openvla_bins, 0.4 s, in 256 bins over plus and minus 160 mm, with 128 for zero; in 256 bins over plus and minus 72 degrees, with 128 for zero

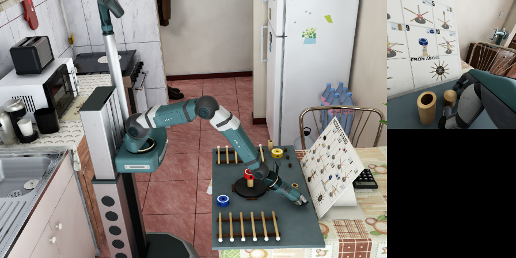R 461 316 1731, 48 55 69, 62 34 -71, 28, tips 16 17 106, 16 77 107, 6 44 74. Base. Camera 1192, -8 -87 -50

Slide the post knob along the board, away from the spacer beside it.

128 128 128 128 128 128 54 129 132 128 128 124 128 128 128 128 128 128 128
